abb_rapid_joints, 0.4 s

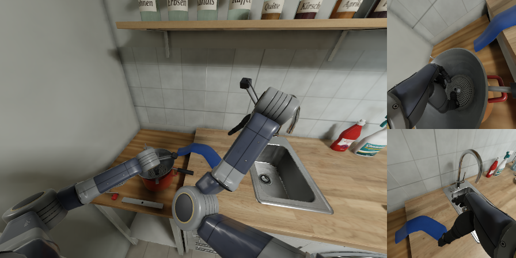R joints -46 75 45 104 -60 -98 28, 547 -162 1205, 39 39 -84, 60 -80 -9, 96, tips 15 -12 123, 21 106 124, 4 106 125, -13 107 122, -28 104 102. L joints 48 65 -92 98 27 -80 72, 545 222 934, 2 4 -100, -94 -34 -3, 14, tips 17 -26 107, 17 -66 108, 6 -44 69, -10 -41 61, -21 -39 54. Torso joints 630. Base. Camera 122 6 1507, 81 4 -59, 5 -100 0
T_ROB_R: MoveAbsJ [-46.3,75.4,44.5,104.4,-60.2,-98.2,28.2], vmax, fine, tool0;
T_ROB_R: g_MoveTo 96.0;
T_ROB_R: Set_thumb [14.9,-12.0,123.1];
T_ROB_R: Set_index [21.1,105.6,124.2];
T_ROB_R: Set_middle [3.9,106.3,125.3];
T_ROB_R: Set_ring [-12.6,106.7,121.6];
T_ROB_R: Set_little [-28.2,104.3,102.2];
T_ROB_L: MoveAbsJ [48.4,64.6,-92.0,97.8,27.1,-80.1,71.7], vmax, fine, tool0;
T_ROB_L: g_MoveTo 14.3;
T_ROB_L: Set_thumb [17.1,-25.8,106.8];
T_ROB_L: Set_index [17.2,-66.4,108.1];
T_ROB_L: Set_middle [6.1,-43.8,68.5];
T_ROB_L: Set_ring [-9.6,-40.7,60.6];
T_ROB_L: Set_little [-21.3,-39.4,54.3];
Set_torso [630.2];
Set_base [0.0,0.0,0.0];

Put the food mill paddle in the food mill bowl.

T_ROB_L: MoveAbsJ [49.5,73.0,-88.6,101.3,34.1,-78.5,56.4], vmax, fine, tool0;
T_ROB_L: g_MoveTo 13.5;
T_ROB_L: Set_thumb [17.1,-26.6,106.7];
T_ROB_L: Set_index [16.9,-67.6,107.9];
T_ROB_L: Set_middle [6.1,-43.5,74.3];
T_ROB_L: Set_ring [-9.6,-40.7,64.6];
T_ROB_L: Set_little [-20.7,-39.3,58.0];
